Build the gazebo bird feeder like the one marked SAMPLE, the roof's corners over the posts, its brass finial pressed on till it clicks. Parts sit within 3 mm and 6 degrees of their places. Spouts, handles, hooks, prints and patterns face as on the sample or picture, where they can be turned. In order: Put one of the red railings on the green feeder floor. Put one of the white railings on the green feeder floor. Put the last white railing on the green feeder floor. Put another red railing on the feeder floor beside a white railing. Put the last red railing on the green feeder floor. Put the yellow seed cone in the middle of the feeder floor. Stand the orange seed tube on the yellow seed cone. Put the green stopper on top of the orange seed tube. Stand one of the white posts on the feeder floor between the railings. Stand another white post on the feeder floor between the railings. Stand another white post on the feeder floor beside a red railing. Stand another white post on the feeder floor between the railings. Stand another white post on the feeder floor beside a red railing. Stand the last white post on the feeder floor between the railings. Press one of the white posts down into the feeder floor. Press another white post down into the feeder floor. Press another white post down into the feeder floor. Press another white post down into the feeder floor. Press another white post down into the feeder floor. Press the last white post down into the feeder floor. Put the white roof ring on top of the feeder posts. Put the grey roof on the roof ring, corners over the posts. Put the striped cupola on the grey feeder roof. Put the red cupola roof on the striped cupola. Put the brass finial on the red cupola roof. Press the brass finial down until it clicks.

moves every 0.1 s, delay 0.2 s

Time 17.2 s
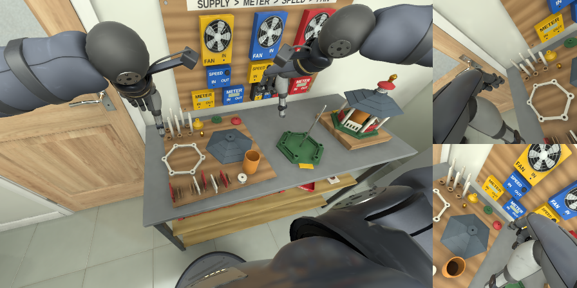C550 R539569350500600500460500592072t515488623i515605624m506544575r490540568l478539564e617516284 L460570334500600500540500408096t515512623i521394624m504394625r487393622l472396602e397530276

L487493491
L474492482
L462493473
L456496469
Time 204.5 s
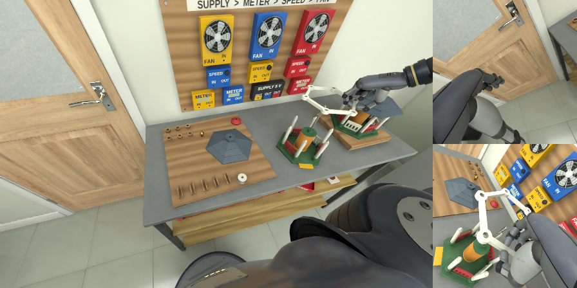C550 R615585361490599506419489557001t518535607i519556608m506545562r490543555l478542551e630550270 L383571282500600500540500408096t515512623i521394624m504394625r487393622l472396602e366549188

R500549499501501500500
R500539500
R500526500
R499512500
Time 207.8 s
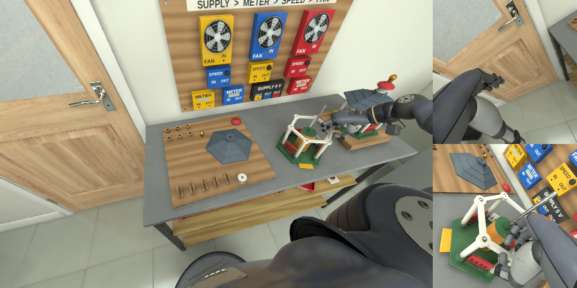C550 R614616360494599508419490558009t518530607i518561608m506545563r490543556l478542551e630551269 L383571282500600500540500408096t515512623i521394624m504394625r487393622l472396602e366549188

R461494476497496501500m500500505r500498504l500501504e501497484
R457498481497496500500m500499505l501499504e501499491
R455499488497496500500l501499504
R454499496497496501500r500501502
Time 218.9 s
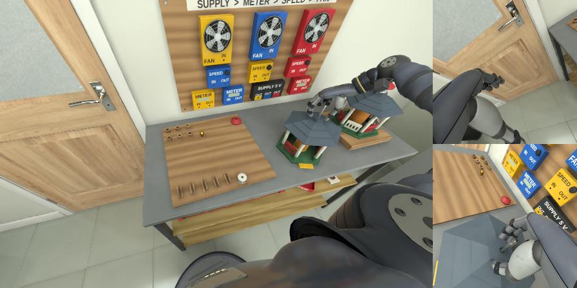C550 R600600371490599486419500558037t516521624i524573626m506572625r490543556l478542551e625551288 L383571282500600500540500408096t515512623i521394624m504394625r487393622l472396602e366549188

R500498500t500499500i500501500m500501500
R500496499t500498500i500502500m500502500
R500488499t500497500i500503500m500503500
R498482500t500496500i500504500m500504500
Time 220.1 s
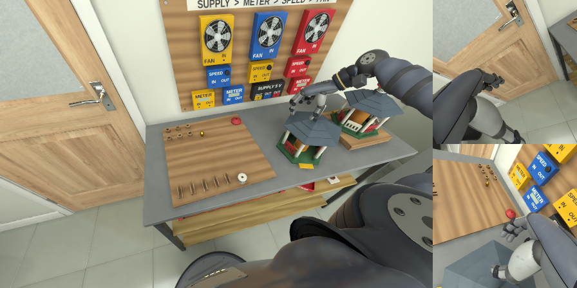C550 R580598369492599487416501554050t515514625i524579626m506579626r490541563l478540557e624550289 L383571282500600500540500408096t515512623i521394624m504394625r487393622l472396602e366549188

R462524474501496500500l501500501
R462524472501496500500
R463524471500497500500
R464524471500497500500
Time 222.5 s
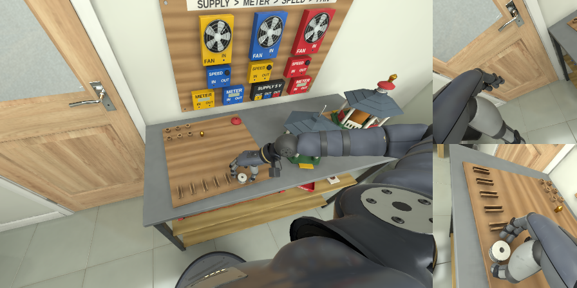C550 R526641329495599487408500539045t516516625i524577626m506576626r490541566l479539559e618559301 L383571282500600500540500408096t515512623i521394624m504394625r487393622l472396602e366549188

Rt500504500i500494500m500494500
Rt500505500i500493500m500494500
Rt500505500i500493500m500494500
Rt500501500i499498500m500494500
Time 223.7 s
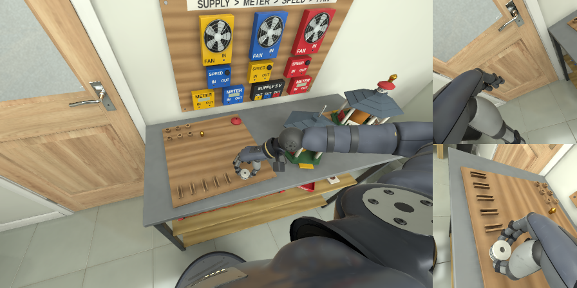C550 R528633330495599487408500539029t515523625i524567626m506566625r490541562l479539556e620556298 L383571282500600500540500408096t515512623i521394624m504394625r487393622l472396602e366549188

R534467520
R535468521
R535468521
R536469521
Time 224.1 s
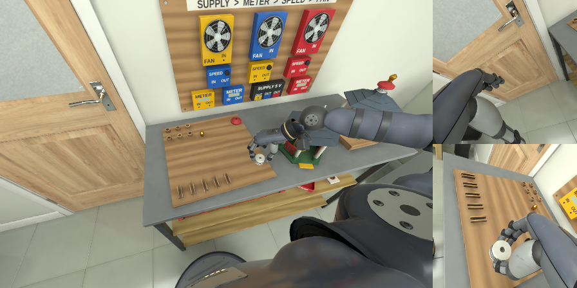C550 R542619338494599487408500539029t515523625i524567626m506566625r490541561l479539556e625550288 L383571282500600500539500408096t515512623i521394624m504394625r487393622l472396602e366549188

R536469521
R536469521
R536470521e501503498
R536471521
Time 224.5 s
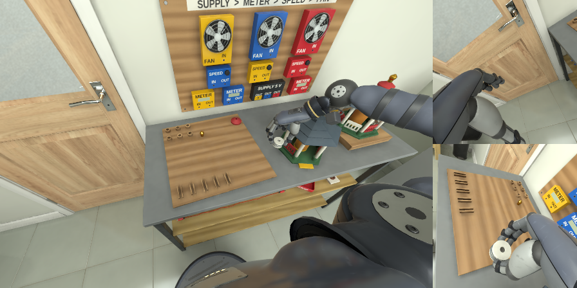C550 R556607346494599487408500539029t515523625i524567626m506566625r490541561l479539556e627547282 L383571282500600500539500408096t515512623i521394624m504394625r487393622l472396602e366549188

R537470522
R537471522
R537471522
R537472522
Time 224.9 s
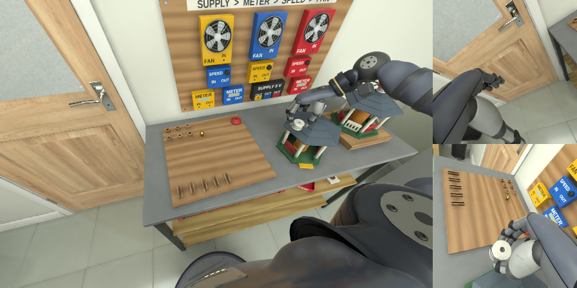C550 R574592356494599487408500539029t515523625i524567626m506566625r490541561l479539556e627548281 L383571282500600500540500408096t515512623i521394624m504394625r487393622l472396602e366549188

R537473522
R537476522
R533482520
R527491516
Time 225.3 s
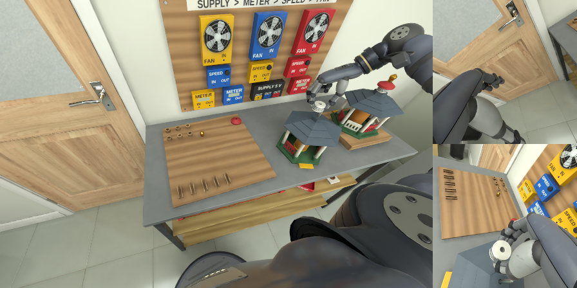C550 R590580365494599487408500539029t515523625i524567626m506566625r490541561l479539556e625549288 L383571282500600500540500408096t515512623i521394624m504394625r487393622l472396602e366549188

R517502510
R507510504
R502509501
hold
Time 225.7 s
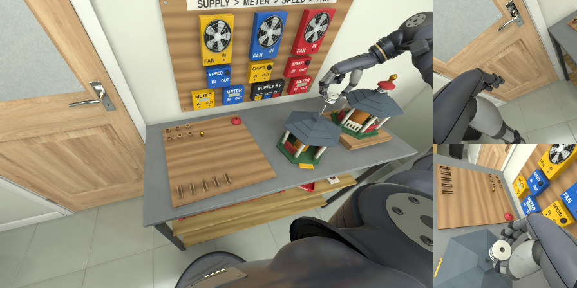C550 R600578371494599487408500539029t515523625i524567626m506566625r490541561l479539556e621550296 L383571282500600500540500408096t515512623i521394624m504394625r487393622l472396602e366549188

hold
hold
R499503501499500500500
R499506502498500501500
R499508502498500501500t502505499i499496499m500499500r500501499l500501499
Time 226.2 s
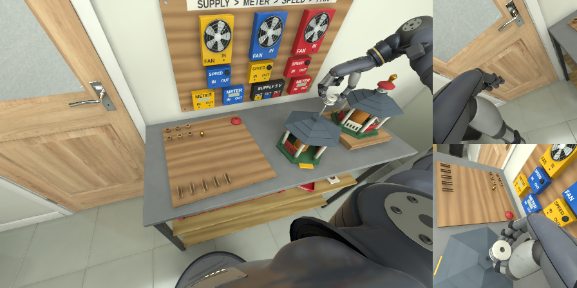C550 R601579371495599487408500539029t515523625i524567626m506566625r490541561l479539556e621550296 L383571282500600500540500408096t515512623i521394624m504394625r487393622l472396602e366549188

R499508501
R499507500
R500506499
hold
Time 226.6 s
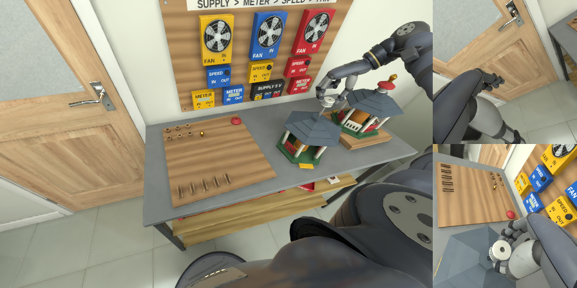C550 R600583372494599485408500539029t515523625i524567626m506566625r490541561l478540555e621551297 L383571282500600500539500408096t515512623i521394624m504394625r487393622l472396602e366549188

R500501500
hold
hold
R500508500
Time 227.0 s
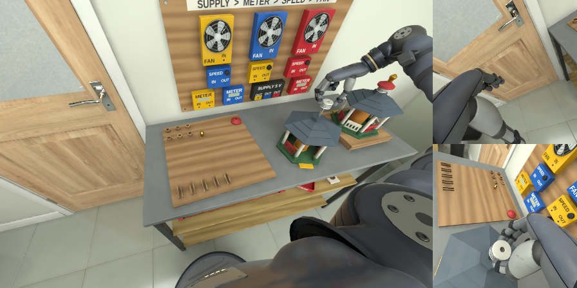C550 R600584372494599485408500539029t516523625i524567626m506566625r490541560l478540555e621551296 L383571282500600500539500408096t515512623i521394624m504394625r487393622l472396602e366549188

R500516500
R501521500t500505499i500496499
R501522500
R500518500
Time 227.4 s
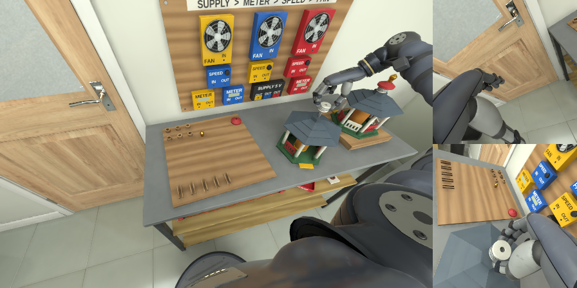C550 R600589372494599485408500539029t515523625i524567626m506566625r490541560l478540555e621551296 L383571282500600500539500408096t515512623i521394624m504394625r487393622l472396602e366549188

R500513500
R500507500
hold
hold
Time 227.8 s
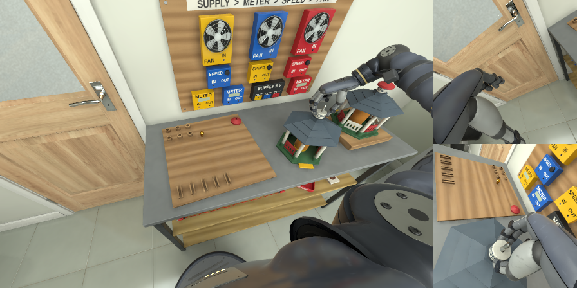C550 R600596372494599485408500539029t515523624i524567626m506566625r490541560l478540555e621551295 L383571282500600500540500408096t515512623i521394624m504394625r487393622l472396602e366549188

R500499500t500504499i500497499
Rt500501500i500499500m500499500
R500498500t500499500i500501500m500501500
R500496500t500498500i500502500m500502500
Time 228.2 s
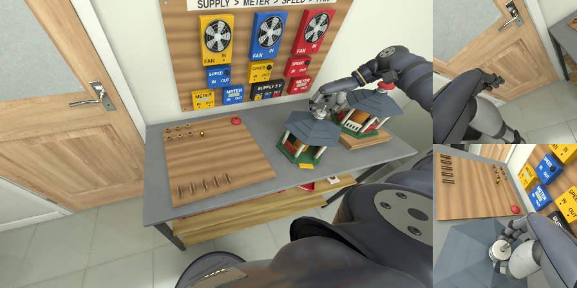C550 R600596372494599485408500539029t515523624i524567626m506566625r490541560l478540555e621551295 L383571282500600500540500408096t515512623i521394624m504394625r487393622l472396602e366549188

R500489500t500497500i500503500m500504500
R499483501t500496500i500504500m500505500
R495485508t500492500i499510500m500510500r500500502l500500502
R491492517500501500500t500499500i499504500m500504500r500498503l501499503
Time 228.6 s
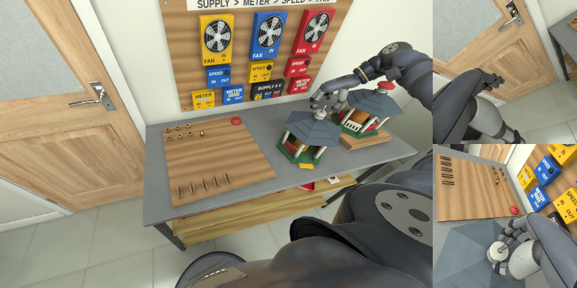C550 R600593372494599485408500539035t515520624i525570626m506569626r490541560l478540555e621551295 L383571282500600500540500408096t515512623i521394624m504394625r487393622l472396602e366549188

R484503529501502499500t500493500i499509500m500509500r500498503
R478513537502503499500t500489500i500512500m500513500r500499503l501499503e481506529
R471520537503503499500l500500502e480505528
R466522533503502499500
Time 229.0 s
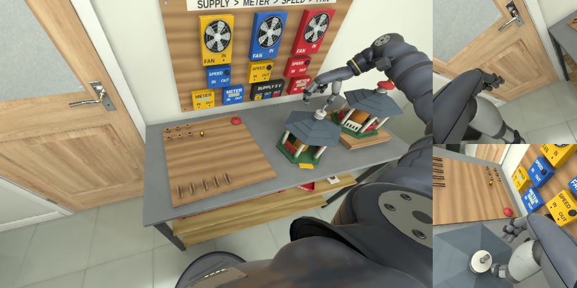C550 R595591381494599486409500541051t515514625i524580626m506579626r490540564l479539558e617553303 L383571282500600500539500408096t515512623i521394624m504394625r487393622l472396602e366549188

R462523528503502499500r500501501
R459523524503503499500
R457524521503503499500
R457524520503503499500
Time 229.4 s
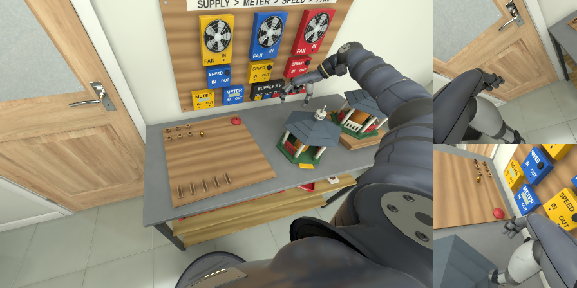C550 R580601395495599490410500544069t515505625i524588626m506589626r490540566l479539559e608556314 L383571282500600500540500408096t515512623i521394624m504394625r487393622l472396602e366549188

R456523519503503499500
R455523517503503499500
R455523516503503499500e479508515
R455524516503502499500e476508514
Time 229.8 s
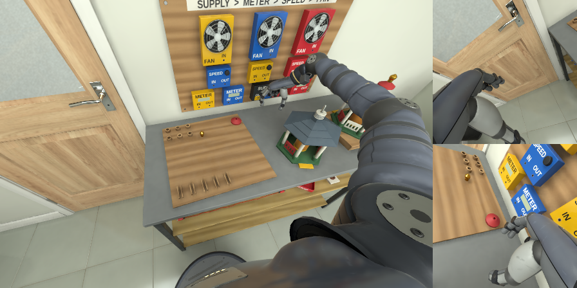C550 R561611405496600494412500548069t515505625i524588626m506589626r490541566l479539559e600561321 L383571282500600500540500408096t515512623i521394624m504394625r487393622l472396602e366549188

R456525516503502499500e473510514
R457527515503503499500e471512515
R460529515503503499500
R464530513503502499500
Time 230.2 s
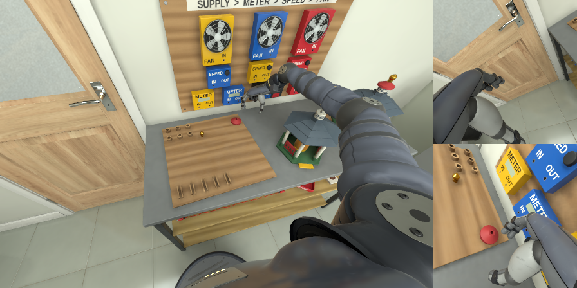C550 R542622412498600497414499551069t515505625i524588626m506589626r490541566l479539559e590565328 L383571282500600500540500408096t515512623i521394624m504394625r487393622l472396602e366549188

R475527509502502499500
R487520505
R496511502
R499503500
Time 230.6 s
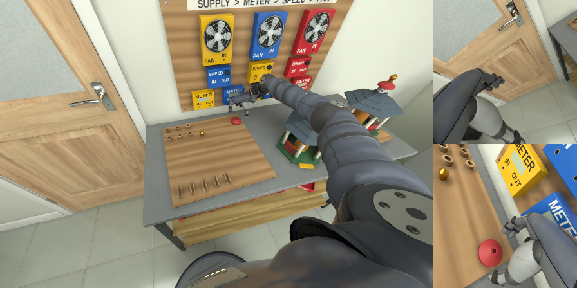C550 R529634417499600500416499554069t515505625i524588626m506589626r490541566l479539559e577571333 L384571282500600500540500408096t515512623i521394624m504394625r487393622l472396602e366549188

hold
hold
R500507500
R500514500501499500500
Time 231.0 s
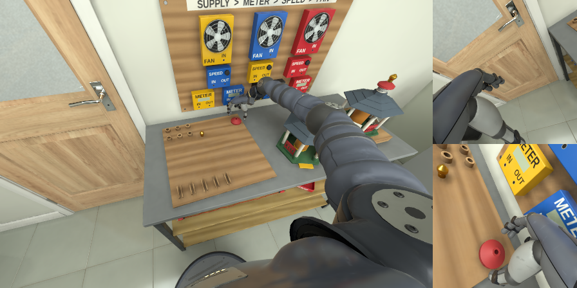C550 R528636417499600501416499554069t515505625i524588626m506589626r490541566l479539559e574572333 L383571282500600500539500408096t515512623i521394624m504394625r487393622l472396602e366549188

R499517500
R500516500
R500510500
R501505500
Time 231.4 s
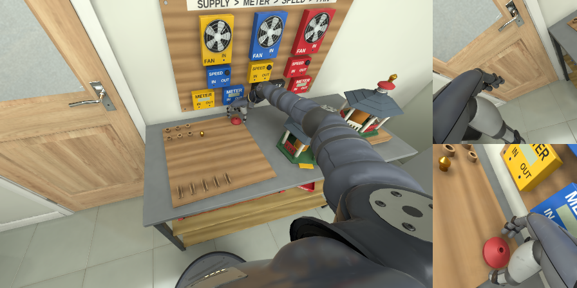C550 R528641417499600501415498553069t515505625i524588626m506589626r490541566l479539559e573575333 L383571282500600500539500408096t515512623i521394624m504394625r487393622l472396602e366549188

hold
Rt500501500
Rt500504500i500498500m500496500
Rt500505500m500495500
Rm500495500
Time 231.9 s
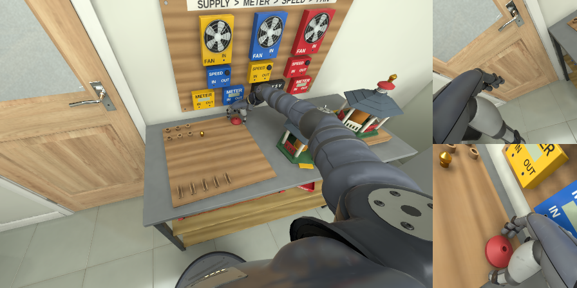C550 R528643418499600501415498553069t515505624i524588626m506589626r490541566l479539559e571576333 L383571282500600500539500408096t515512623i521394624m504394625r487393622l472396602e366549188

R499501500t500505500i500497500m500495500
Rt500505500m500495500
Ri500497500m500495500
Rt501505500i500497500m500495500
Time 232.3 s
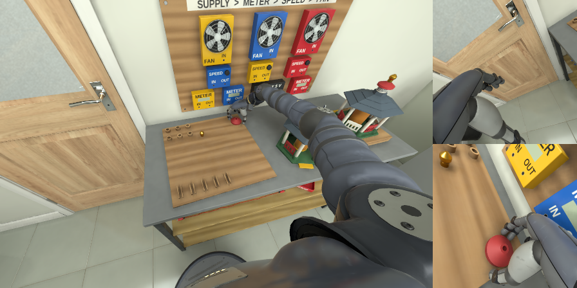C550 R528643418499600501415499553063t515507624i524586626m506583626r490541566l479539559e571576333 L383571282500600500540500408096t515512623i521394624m504394625r487393622l472396602e366549188

Rt501505500i500497499m500495499
Rt500505500i500496499m500494499
Rt500501500i500495500m500499500
Ri500495500
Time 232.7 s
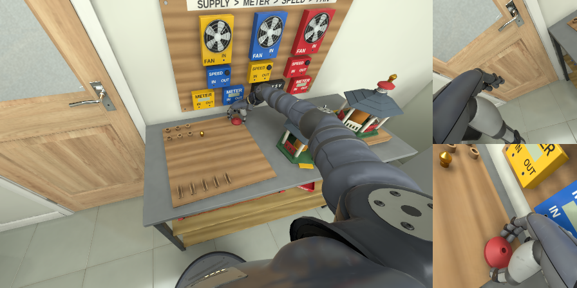C550 R528643418499600501415499553056t515509624i524582626m506577626r490541566l479539559e571576333 L383571282500600500540500408096t515512623i521394624m504394625r487393622l472396602e366549188

Ri500495500
Ri500495500
Rt501505500i500499500m500498499r500500499
Rr500500498l500500498
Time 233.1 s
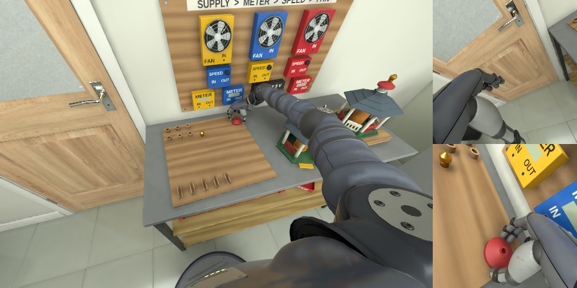C550 R528643417499600501415499553053t515508624i524577625m506576626r490541566l479539559e571576333 L383571282500600500540500408096t515512623i521394624m504394625r487393622l472396602e366549188

Rt501506500m500498500r500500497
Ri499498500l500500497
hold
hold
Rr500501499
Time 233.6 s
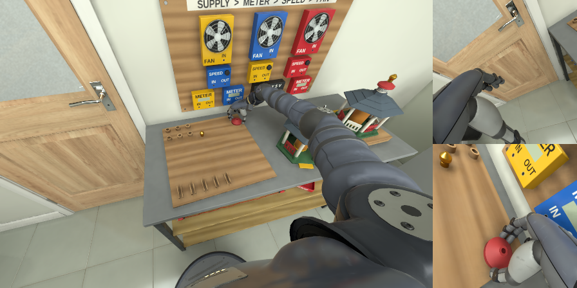C550 R528643417499600501415499553052t515509624i524577626m506575625r490541563l478539557e571576333 L383571282500600500539500408096t515512623i521394624m504394625r487393622l472396602e366549188

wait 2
R501492499
R504482498
R516477491
R528479482e543485487
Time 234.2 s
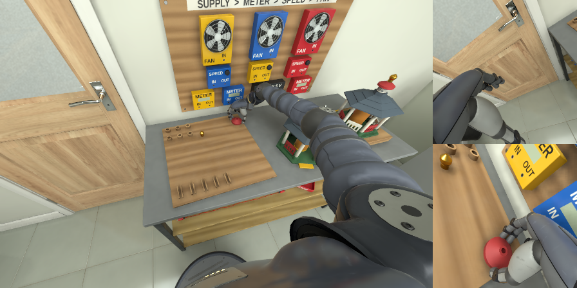C550 R528642417499600501415499553052t515509624i523577626m506575626r490541562l478539556e572576333 L383571282500600500540500408096t515512623i521394624m504394625r487393622l472396602e366549188

R540483476e549484481
R544486473
R540481475
R531472480
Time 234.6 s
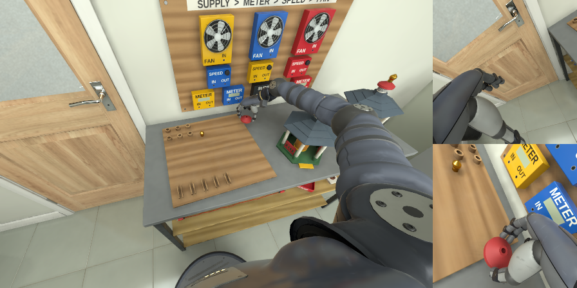C550 R539633411499600502415498553052t515509624i523577626m506575626r490541562l478539556e589570327 L383571282500600500539500408096t515512623i521394624m504394625r487393622l472396602e366549188

R519461488
R511452493
R513448492
R520450488
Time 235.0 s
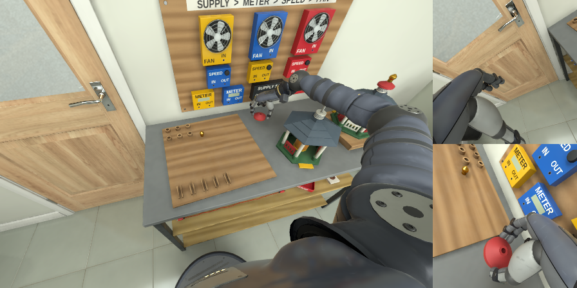C550 R553619401499600502415498553052t515509624i523577626m506575626r490541562l478539556e603563318 L383571282500600500540500408096t515512623i521394624m504394625r487393622l472396602e366549188

R527454484
R532459480
R536464477
R538467476t499505500i500498499
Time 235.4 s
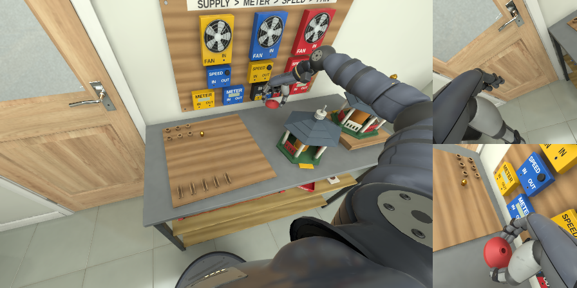C550 R563598395499600502416498553052t515509624i523577626m506575626r490541562l478539556e610557311 L383571282500600500539500408096t515512623i521394624m504394625r487393622l472396602e366549188

R540471475
R542474474
R543476473
R543479474
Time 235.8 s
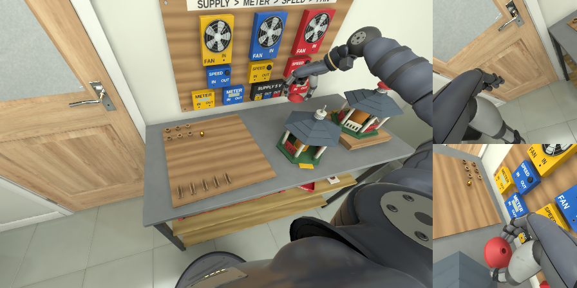C550 R579585384499600502416498553052t514509624i524577625m506576626r490541562l478539556e619552300 L383571282500600500539500408096t515512623i521394624m504394625r487393622l472396602e366549188

R539486476
R532495480e509498480
R520506488e506501487
R508513496
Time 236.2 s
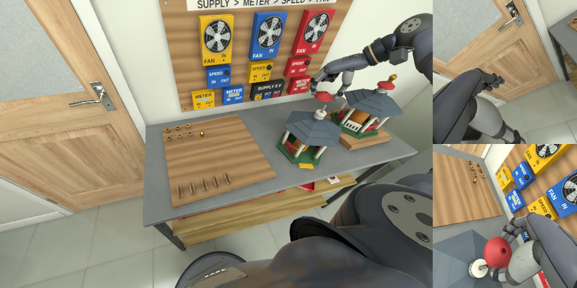C550 R597577373499600502416498553052t514509624i524577625m506576626r490541562l478539556e625549288 L383571282500600500539500408096t515512623i521394624m504394625r487393622l472396602e366549188

R502511499
hold
hold
hold
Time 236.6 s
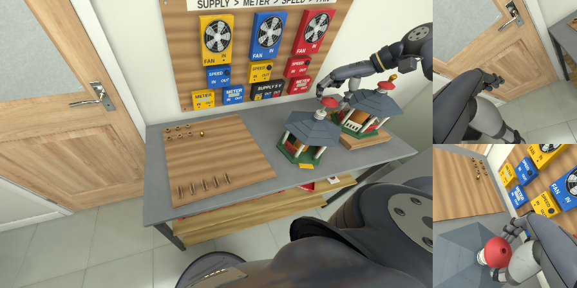C550 R601581371499600501415498553052t514509624i524577625m506576626r490541562l478539556e626549283 L383571282500600500539500408096t515512623i521394624m504394625r487393622l472396602e366549188

hold
R498502502502500498500
R497505503504500497500
R498506501503500498500
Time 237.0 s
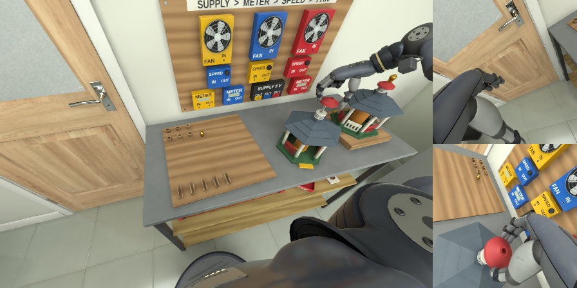C550 R600581371499600502415498553052t514509624i524577625m506576626r490541562l478539556e626549284 L383571282500600500539500408096t515512623i521394624m504394625r487393622l472396602e366549188

R500507500t501505500i500498500m500497499
R501508500
R501508500
hold
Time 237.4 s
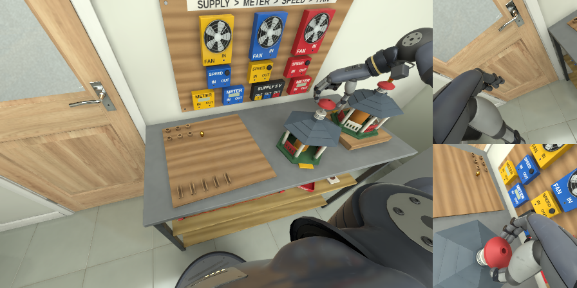C550 R600584372502600505415499553052t514509624i524577625m506575625r490541562l478539556e627549282 L383571282500600500540500408096t515512623i521394624m504394625r487393622l472396602e366549188

hold
R500500500
R500500500
hold
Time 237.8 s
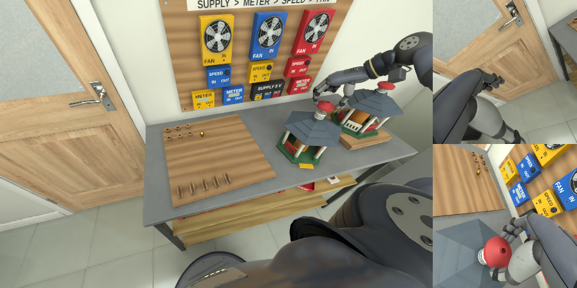C550 R600585372502600505415499553052t515510624i524577625m506575625r490541562l478539556e627548282 L383571282500600500540500408096t515512623i521394624m504394625r487393622l472396602e366549188

R500504500
R500507500
R500509500
R501510500
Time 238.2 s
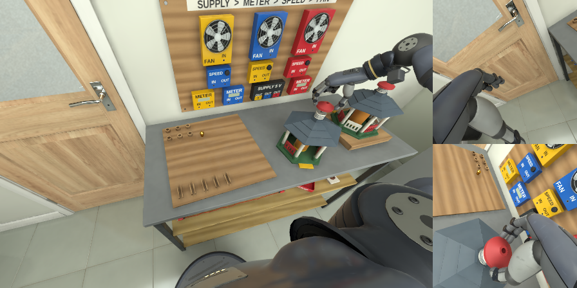C550 R600587372502600505415499553052t515510624i524577625m506575625r490541562l478539556e627548282 L383571282500600500540500408096t515512623i521394624m504394625r487393622l472396602e366549188

R501510500
R500508500
R500505500
hold
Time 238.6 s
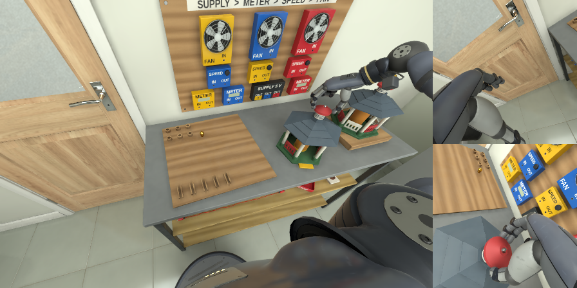C550 R600591372502600505415499553052t515510624i524577625m506575625r490541562l478539556e627548281 L383571282500600500540500408096t515512623i521394624m504394625r487393622l472396602e366549188

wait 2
R500499500t500502500i500499500m500499500
Rt501500500i500501500m500499500
R500498500t500498500i500502500m500502500
R500497500t500497500i500503500m500503500
R500489500t500496500i500504500m500504500
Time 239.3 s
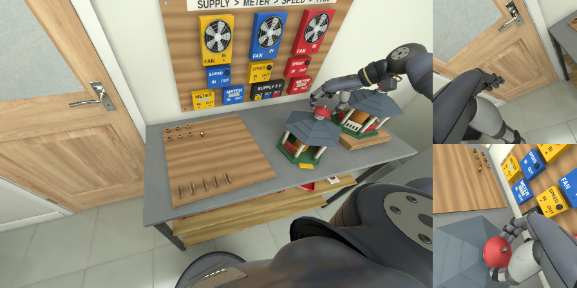C550 R600591372502600505415499553052t515509624i524577625m506576626r490541562l478539556e627548281 L383571282500600500540500408096t515512623i521394624m504394625r487393622l472396602e366549188

R499482499t500495500i500509500m500511500r500500502l500500502
R490484497t500498500r500499503
R478491494t500506500i500494500m500494500r500499504l501500503
R465502491499500500500t500513500i500488500m500488500
